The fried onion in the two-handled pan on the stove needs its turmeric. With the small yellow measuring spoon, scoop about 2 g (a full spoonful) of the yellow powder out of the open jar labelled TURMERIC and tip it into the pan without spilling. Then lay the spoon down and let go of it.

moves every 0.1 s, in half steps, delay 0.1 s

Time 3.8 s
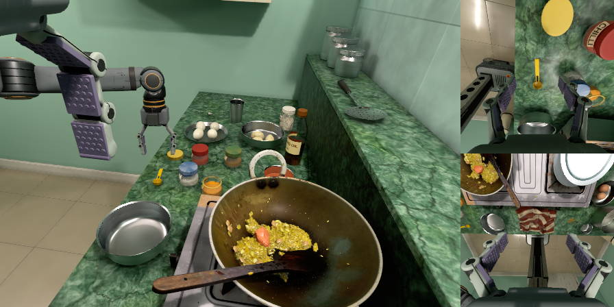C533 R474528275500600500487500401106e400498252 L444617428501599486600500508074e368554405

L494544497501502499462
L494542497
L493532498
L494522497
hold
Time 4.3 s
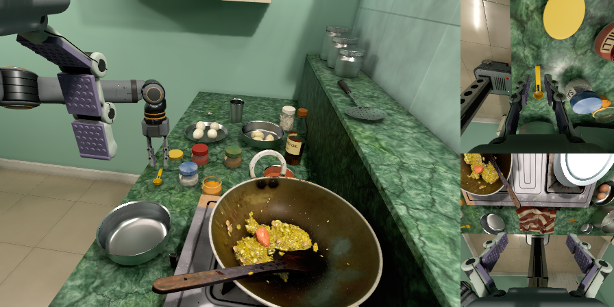C533 R474528275500600500487500401106e400498252 L444626428501599486600500507029e369559403

hold
L496498498
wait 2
L496498498
L499504499
L499508499
L499510499
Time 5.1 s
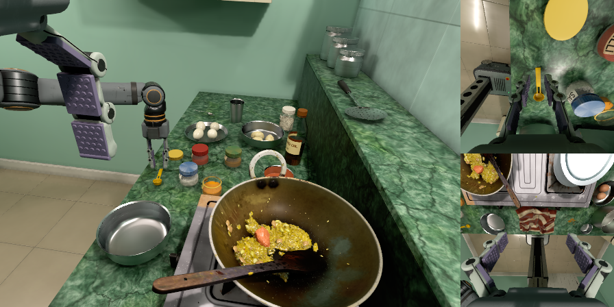C533 R474528275500600500487500401106e400498252 L444628428501599486600500507029e369560402

L497510500
L497512500
L499512499
L499512499
L497510497
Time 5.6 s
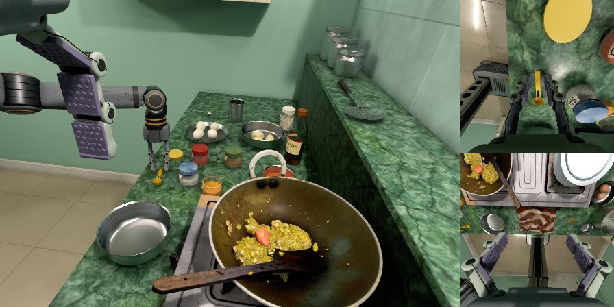C533 R474528275500600500487500401106e400498252 L444631429501599486600500507029e371561401

L496508498
L497508497
L497496497
L496496498
hold
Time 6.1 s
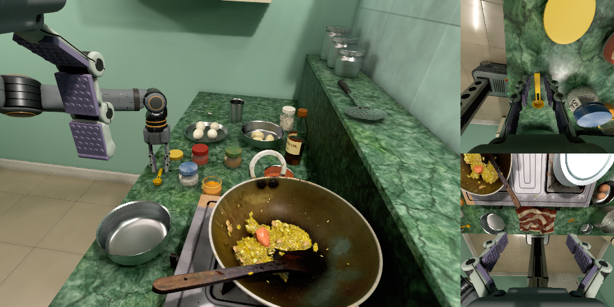C533 R474528274500600500487500401106e401498252 L444632429501599486600500507029e372562400

hold
hold
hold
L497496497500500500472
L497498497
L497500497
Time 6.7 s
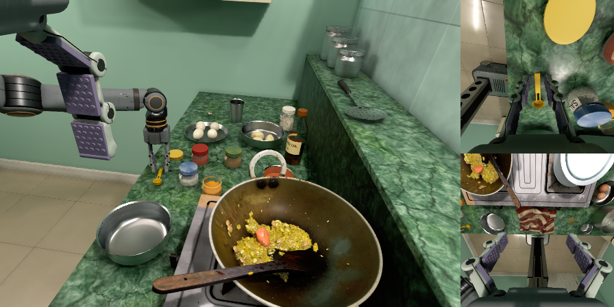C533 R474528275500600500488500401106e400498252 L444632429501599486600500507029e371562400

hold
hold
hold
hold
hold
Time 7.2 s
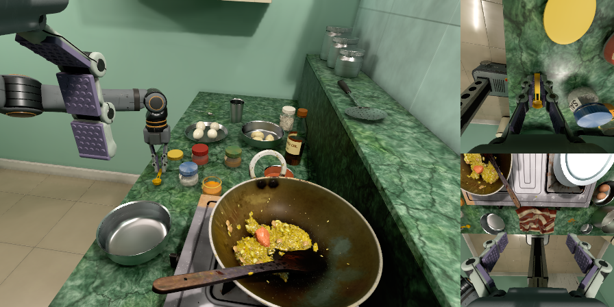C533 R474528275500600500487500401106e401498252 L444632429501599486600500507010e372562400

L496490498
L497480497
L504464496506506497500
L514454492513512496500
L526444490520520495500
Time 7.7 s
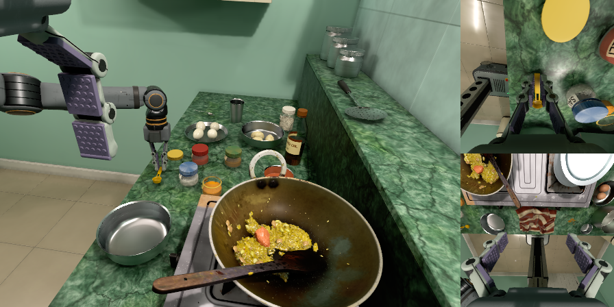C533 R474529275500600500487500401106e401498252 L445629428501599487600499505010e371561400

L535440484524526494500
L545434480529532493500
L549432476533534491500
L556430472534534487500
L559432470537534484500
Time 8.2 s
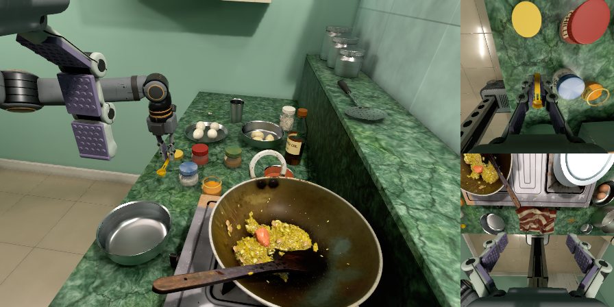C533 R474528275500600500487500401106e401498252 L454617425506600507599496484010e371560401

L562434467537534482500
L563438465538532479500
L565444464539530477500
L568450464538528476500
L566456466538528476500
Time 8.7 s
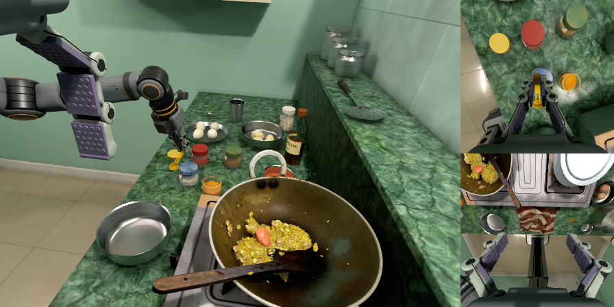C533 R474528275500600500487500401106e401498252 L468604419523592530591490460010e373563398

L565462467539528474500
L563468468541526473500
L562472470541526473500
L560478471542526475500
L556482472540526476500
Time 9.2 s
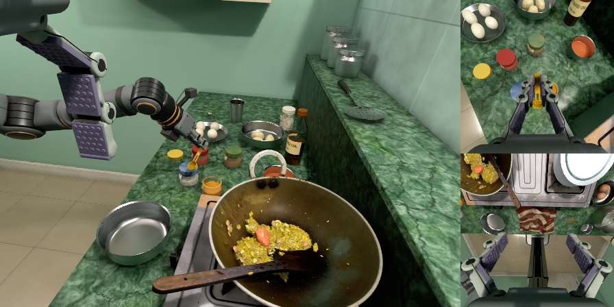C533 R474528275500600500487500401106e400498252 L482597412546575548579489440010e376572390

L550490475539524477500
L542494477538522479500
L533502480535520481500
L525508482529516484500
L515516489519510491500
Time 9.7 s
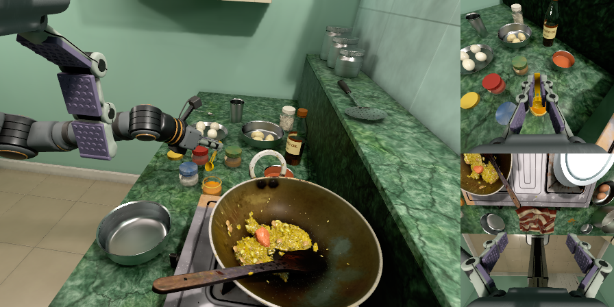C533 R474528275500600500487500401106e400498252 L492596408564552556567497426010e376580381

L504522493509506495500
L499520499
L497512497
L497504500500500500500
hold
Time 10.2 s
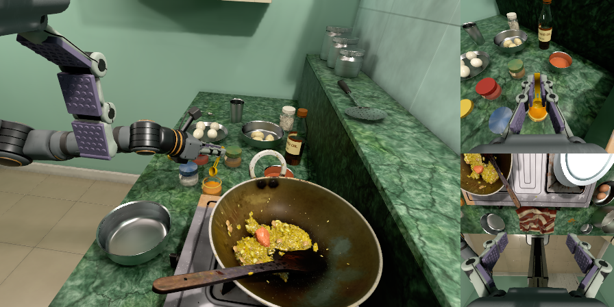C533 R474528275500600500487500401106e400499252 L494600407568547557564499423010e374583378

hold
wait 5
L499502499501500499500
L499510499503500497500
L497520497504500496500
L496528498504500496500
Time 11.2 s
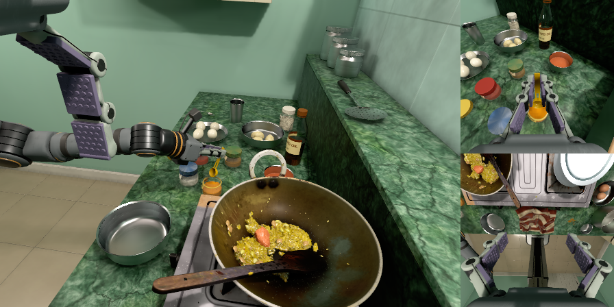C533 R474528275500600500487500401106e400499252 L494601407568546557564500424010e374584378

L494534497504500496500
L494540497
L496542496502500496500
L497540497
L497536497
